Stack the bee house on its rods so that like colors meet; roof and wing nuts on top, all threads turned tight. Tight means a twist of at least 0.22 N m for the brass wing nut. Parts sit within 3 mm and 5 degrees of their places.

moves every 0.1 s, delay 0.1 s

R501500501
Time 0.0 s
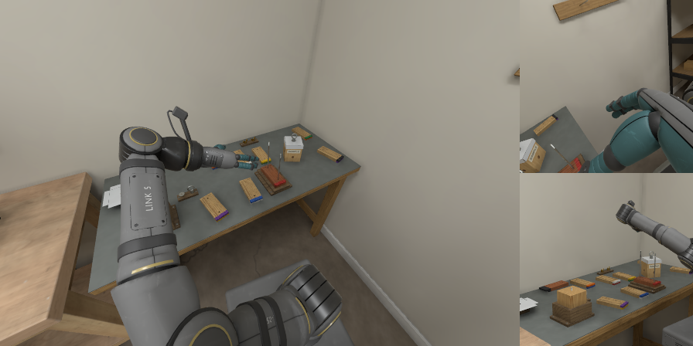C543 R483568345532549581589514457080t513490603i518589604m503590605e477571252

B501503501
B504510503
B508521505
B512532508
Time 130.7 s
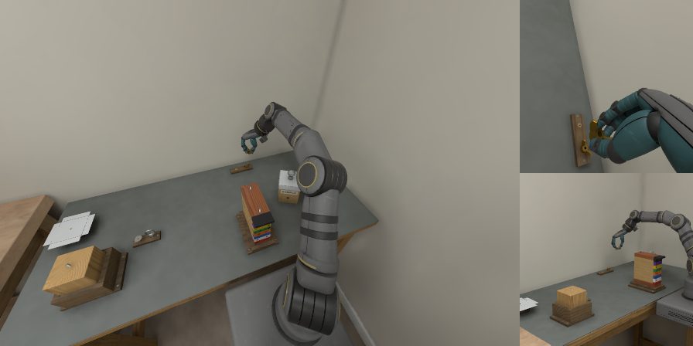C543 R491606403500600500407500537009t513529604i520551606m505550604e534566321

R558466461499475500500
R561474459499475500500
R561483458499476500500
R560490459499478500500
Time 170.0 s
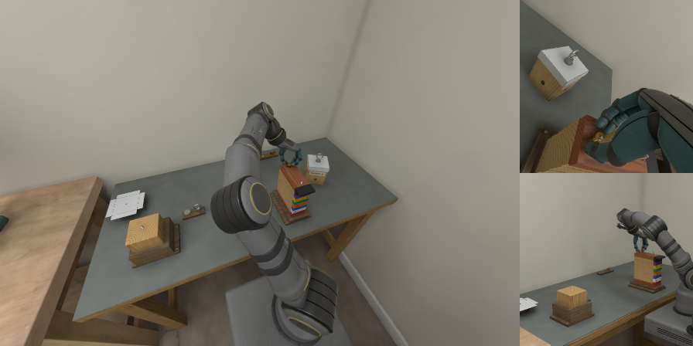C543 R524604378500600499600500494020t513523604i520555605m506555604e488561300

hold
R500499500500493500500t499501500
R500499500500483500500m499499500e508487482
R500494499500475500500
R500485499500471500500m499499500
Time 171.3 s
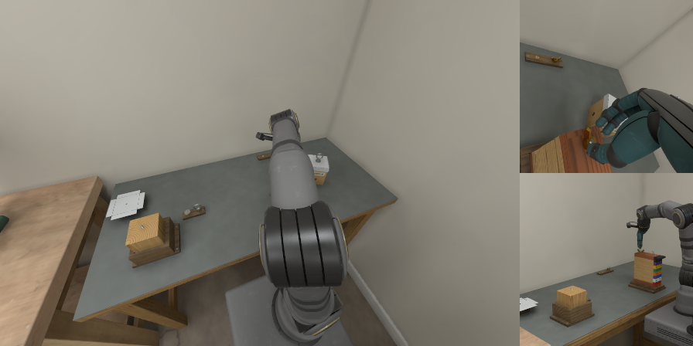C543 R523599377499600499527502596020t512523604i520555605m506555605e512546274

R503500499501430500500
R503499500501429500500
R503499500501428500500
R502499501501428500500
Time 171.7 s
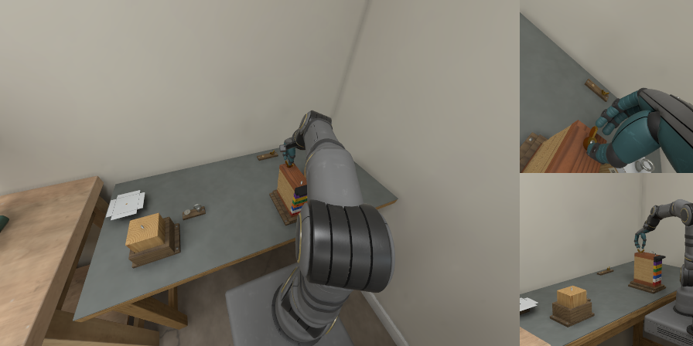C543 R523599377500600498463502593020t512523604i520555605m506555605e522545279

R502500501501428501500
R503500500501428501500e543518553
R503500500501428501500
R504500500500429501500
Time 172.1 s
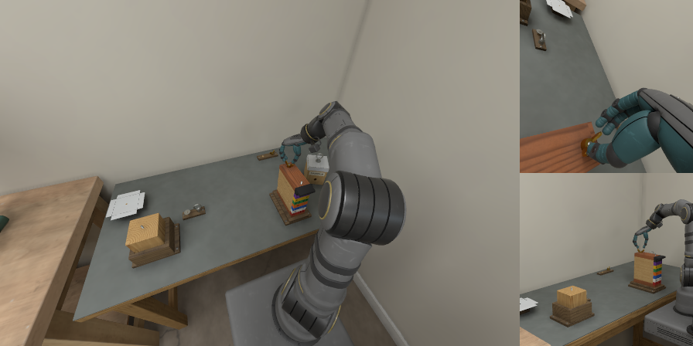C543 R524599376501600499408501540020t512523604i520555605m506555605e535550295

R503505501500445501500
R502515501500468501500
R501518500500501500500
R499513499500531500500
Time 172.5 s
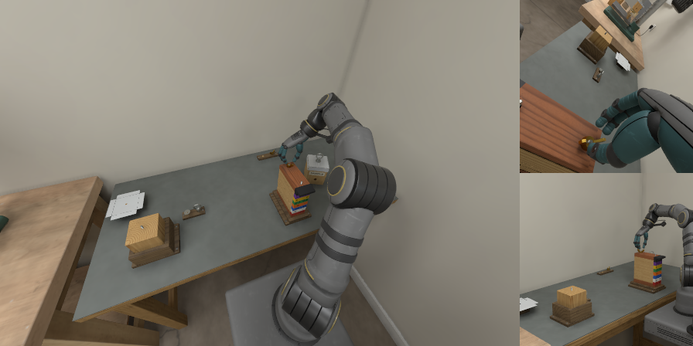C543 R525601377500600500401500486020t512523604i520555605m506555605e541556306

R498506499500553500500
R498502500500565500500
R498500500500568500500
R499500501500569500500
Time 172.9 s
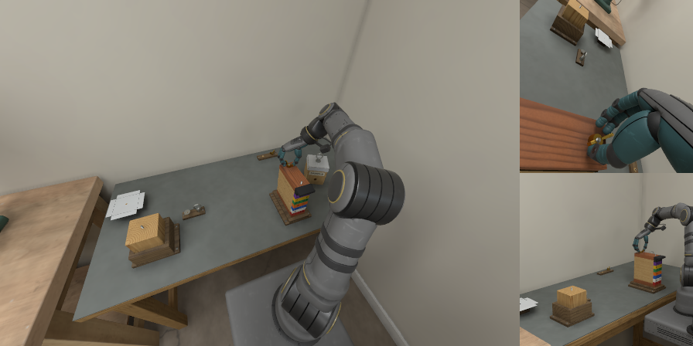C543 R524604377500600500407500536021t511522604i520555605m506556605e533548292

R499500501500570500500t502501500
R499500501500570500500m499500500
R499500501501570500500t503502500
R499499502501569500500e466501473
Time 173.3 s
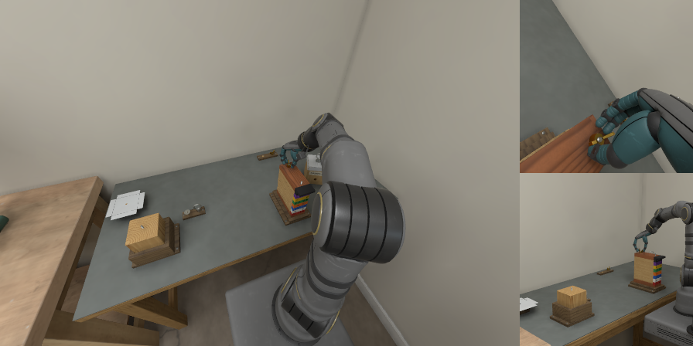C543 R524604377500600498456502590021t511522604i520555605m505557605e521545278

R499499503501569499500m500499500
R499499503501569499500m500498500
R499499504501565499500t502501501
R500499504502557499500m500497500e487502515
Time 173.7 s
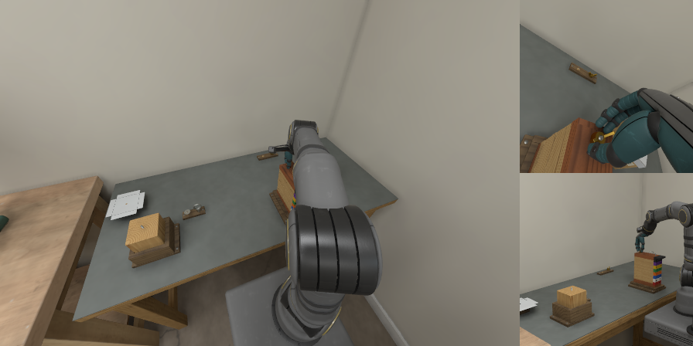C543 R523604377499600498528502596020t512523604i520555605m505558606e512546275

R501499503502550498500e493502521
R502497503502548498500t503501500m500496499e478507524
R502497502501552499500
R502499502500557500500
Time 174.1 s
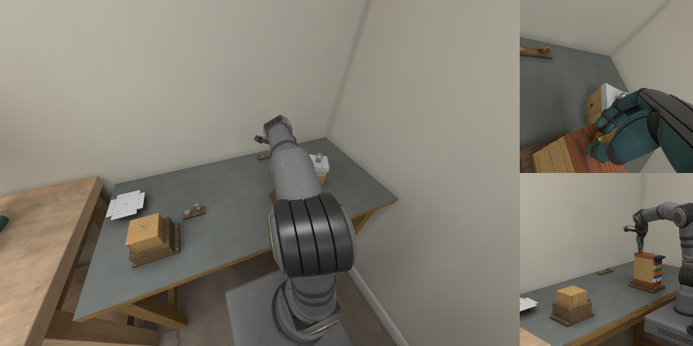C543 R523603378500600500575500566021t513523605i520555605m506557606e507548281

R501502502499562500500
R501504502499560500500t502502499m499496498
R501504502499544500500
R500504501500525500500
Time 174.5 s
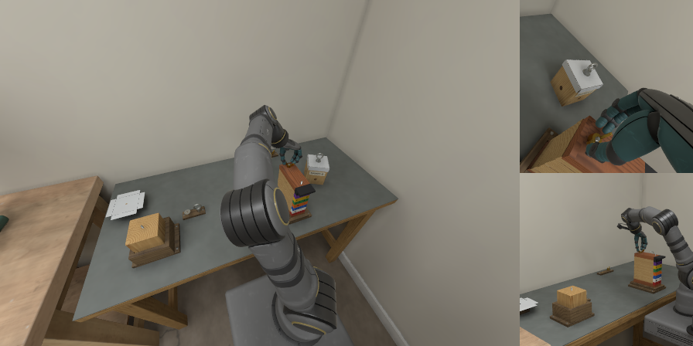C543 R524603378500600500600500508021t513522605i520555605m506556606e491559297

hold
R500501500t501502499
hold
hold
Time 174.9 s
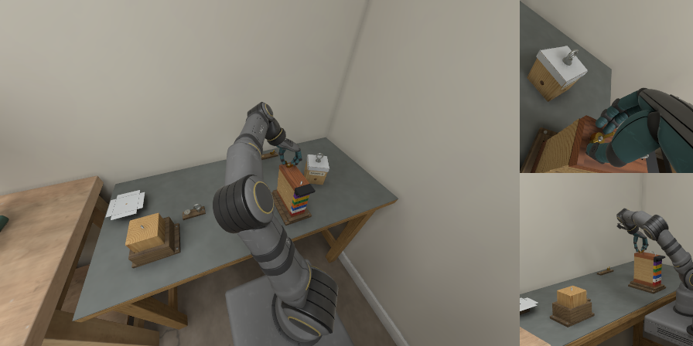C543 R524603378500600500600500494020t513523604i520555605m505556605e489561299

R500500500500493500500
R500500500500483500500
R500494500500475501500
R500485499500471501500
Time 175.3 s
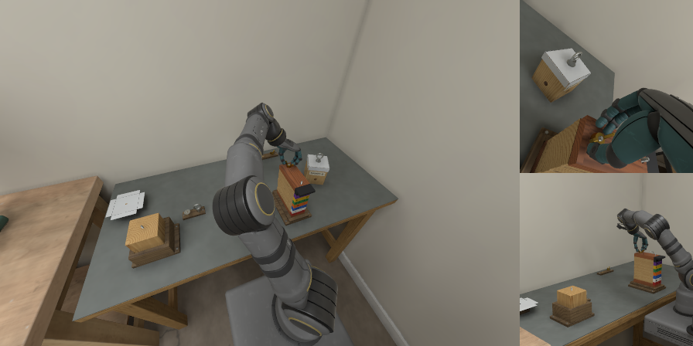C543 R524603378500600500600500507019t513524604i520555605m505555605e491558296

R500481499500465500500t500501501e530474468
R500484499500456500500t499499501m500499500e545470462
R499492499500448500500t499501501i500498501m500499501e552472459
R499500499499442500500t500504499i500498500m500499500e543480461
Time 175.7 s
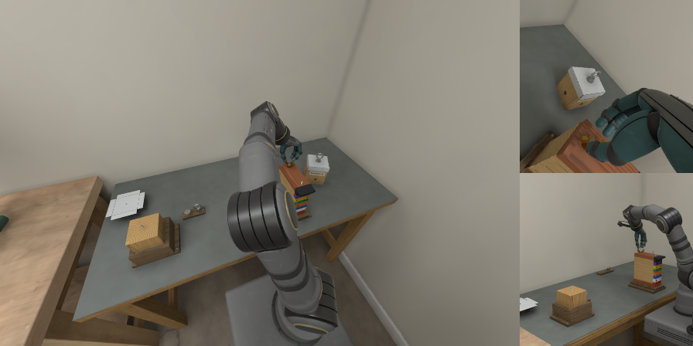C543 R524598378500600500588500548018t513524605i520555605m505553605e502550284

R499503499499440500500t500502500i500499500m500500501
R499503499499437500500i500499500
R500501499500433500500
R501500499501430500500
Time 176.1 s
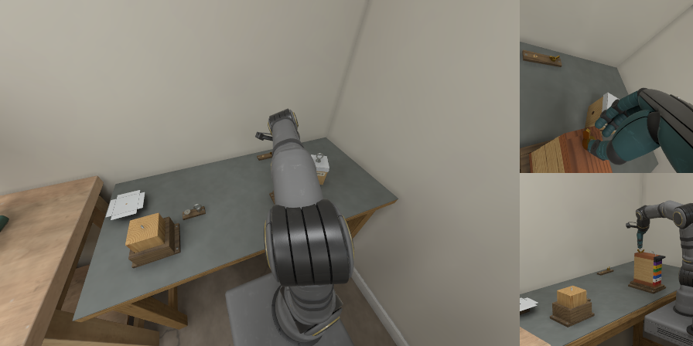C543 R523599377500600498539502592015t513526605i520554606m505553606e511546275

R502499499501428500500
R503499500501428500500
R503499500501427500500
R503499500501427501500
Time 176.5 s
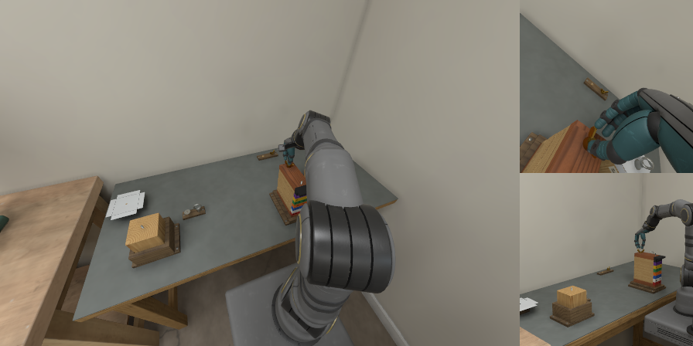C543 R523599377501600498465502594015t513526605i520553606m505553606e521545278

R503499500501426501500
R503499500501426501500e543514553
R503500501501426501500
R503500501500427501500
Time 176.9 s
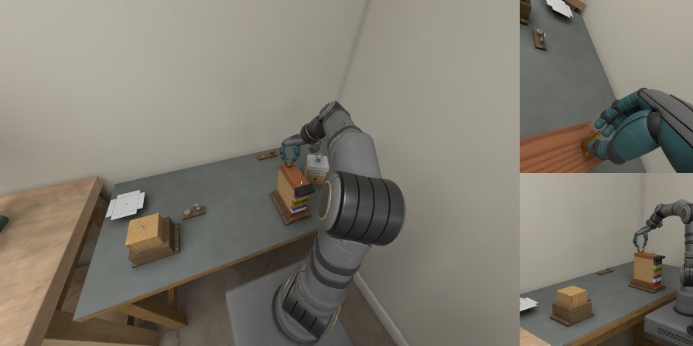C543 R524599376501600500405501531015t513526605i520553606m505553606e533549293

R504501501500429501500
R503508501500448501500
R502517500500473501500
R500517499500508500500
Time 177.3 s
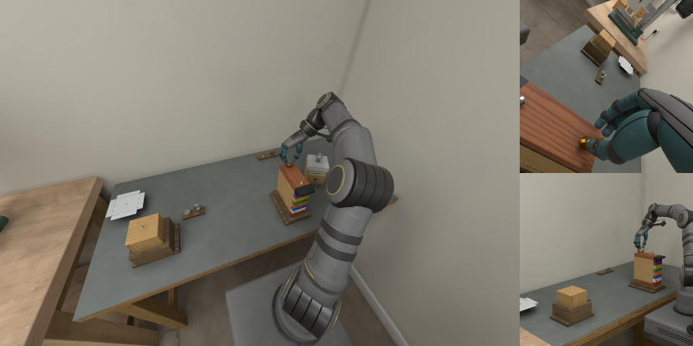C543 R525602376500600500402500478015t513526605i520553606m505553606e541557308

R498512499500538500500
R498505500500558500500
R499501500500568500500m501500499
R499501501500571500500
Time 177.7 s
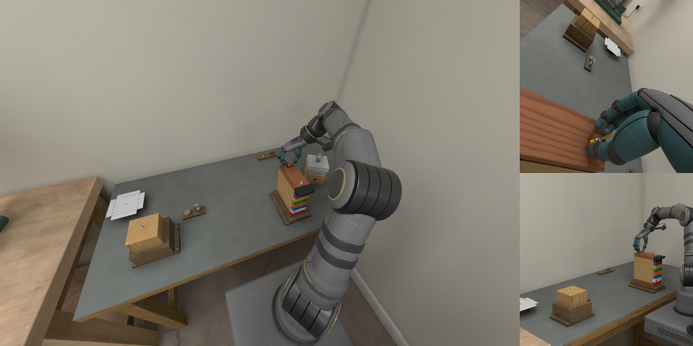C543 R524603377500600500403500525017t511524605i520553606m505554606e536551297

R499501501500572500500m500499499
R499501501500573500500
R499500501500572500500t504502500m499497500
R499500502500572500500t506502499m499497499
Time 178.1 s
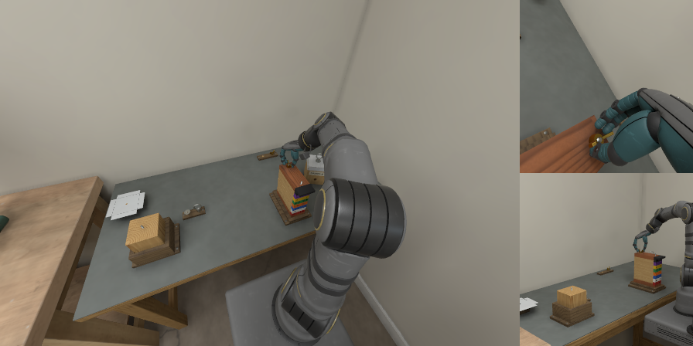C543 R524604377500600499449501586017t509524605i520553606m506556606e523546281

R499500502501570500500m499496499e466501474
R499500503501570499500t507502500
R499500503501570499500t508502500m499494499e467504498
R500500503501568499500m499494498
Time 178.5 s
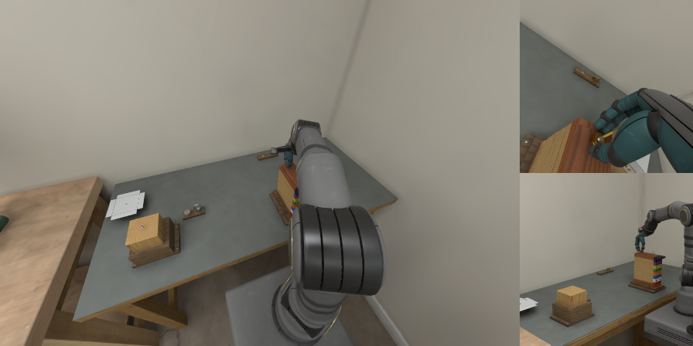C543 R523604377499600498521502598017t510525604i520553606m506557606e514546274

R501500503501564499500t508502500m498493498e479505520
R501499503501558499500t508502500m498493498
R501499502501547499500t509502500m498492498
R501500501500536499500t509503500m499492498
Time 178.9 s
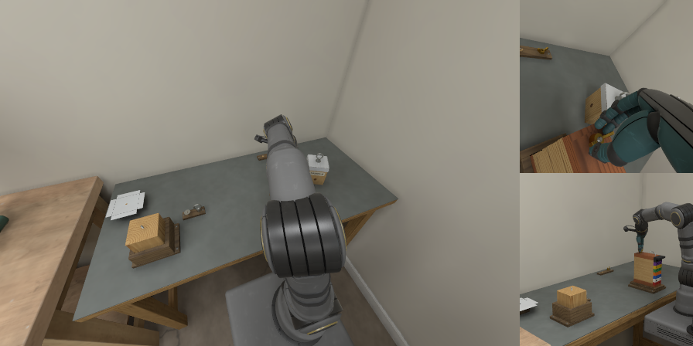C543 R524603378500600500579500562018t510523605i520553606m505555606e507548281

R500501501500527499500t510504500
R500501501499520500500t510505499
R500501500500513500500m499493497
Rt510506499
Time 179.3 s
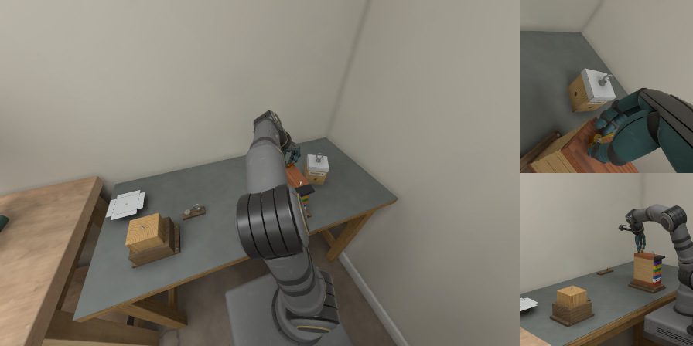C543 R524604378500600500589500545018t511523605i520553606m505554606e499551286

Rt511506499m499493497
hold
Rt510507498m499493497
Rt510507498
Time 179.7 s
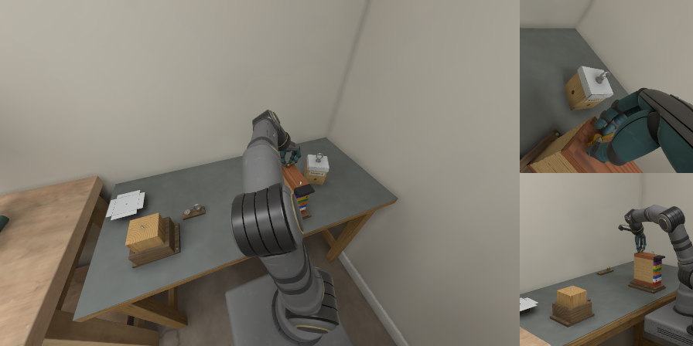C543 R524604378500600500590500543017t512524605i520553606m505554605e499551286

Rt510507498
Rt510507498
hold
R500500501500508500500t509507498
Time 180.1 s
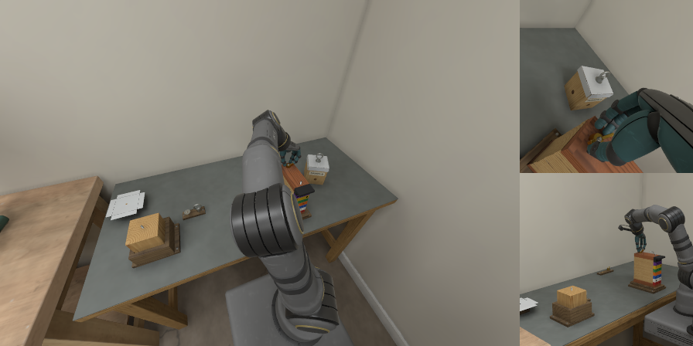C543 R524604378500600500590500543017t513524604i520553606m505554605e499551286

R500499502500519500500m500492498
R500500502500530500500
R500500502500536500500t509508498
R500500502500532500500
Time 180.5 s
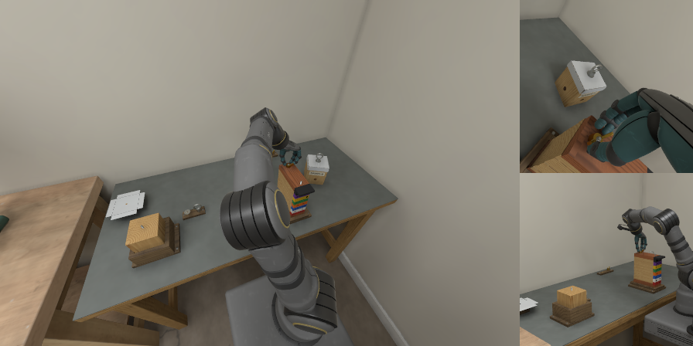C543 R524604378500600500598500520017t513524604i520553606m506554606e493556292

Rm499491496
hold
Rt509508498m498491496
R499500501t509509498m498491496
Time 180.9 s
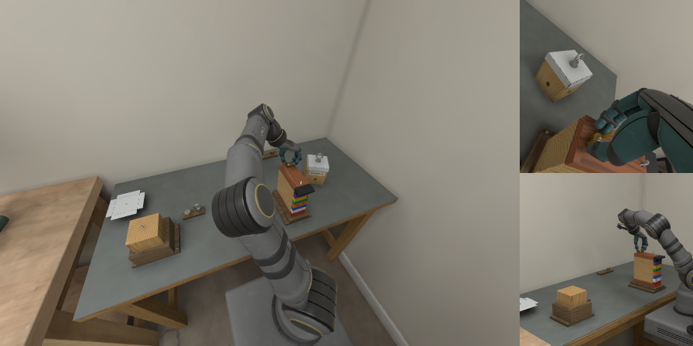C543 R524604378500600500600500503017t513524604i520553606m506554606e490559297

hold
hold
R500499501500523500500m499490496
R501499501500542500500e497525541
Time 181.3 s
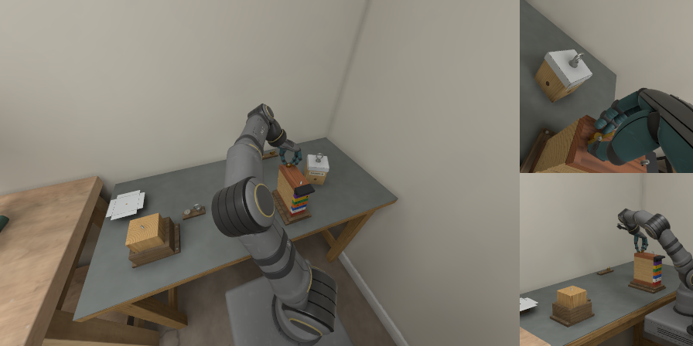C543 R524604378500600500600500500016t513525604i520553606m506555605e489560298

R501500502500542500500
R501501501499528500500
Rt515510498m497488495
Rt518510498
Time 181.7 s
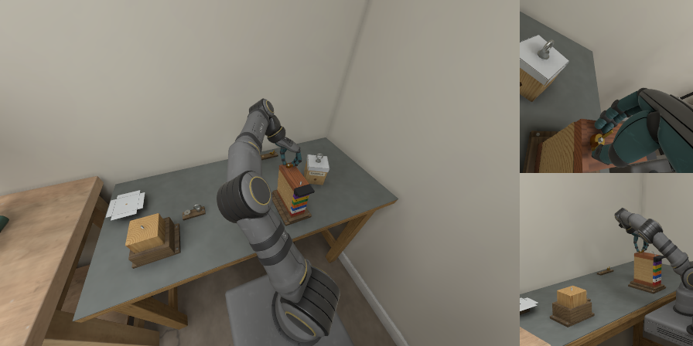C543 R524604378501600500594499465018t506524604i520553606m507556606e489566308

Rt519511498m497487495
Rt521511498
R499500499500490501500t522506498i500505500m497492496
R499500499500468501500t524503498i500507500m497495496
R498499499500447501500t525503497m497496496e510465446
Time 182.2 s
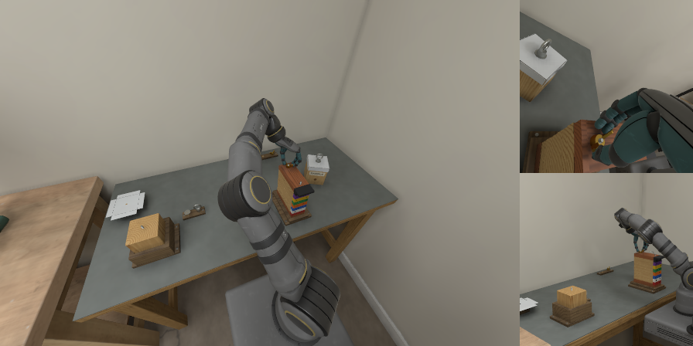C543 R524604378500600499595499469020t506523604i520556606m506556605e489565305

R498499499500433500500t524502497m497496496
R498498499500429500500t520501497m497497497
R498499499500430500500m498497498
R498503499499437500500t498497501m499500500e553472455
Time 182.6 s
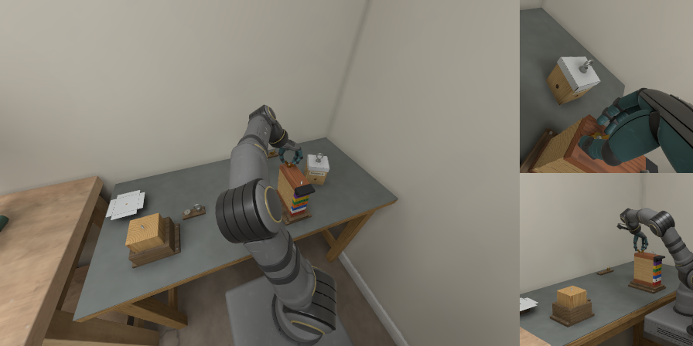C543 R524603378500600500594500535021t530524602i520560606m503554602e499551285

R498505500499456500500t488495503m500503502
Rt486494503m502506503
Rt489496502
Rt492498500m502504501
